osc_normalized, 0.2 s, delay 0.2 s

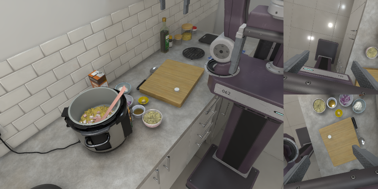R 65 -447 537, 0 0 -100, 0 -100 0, 110. L 343 -9 529, 0 0 -100, 0 -100 0, 110. Camera 755 32 807, -49 -55 -68, -67 73 -10

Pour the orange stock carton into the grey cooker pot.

[0.000, -0.001, -0.047, 0.000, 0.000, 0.000, -1.00, -0.001, 0.001, -0.044, 0.000, 0.000, 0.000, -1.00]
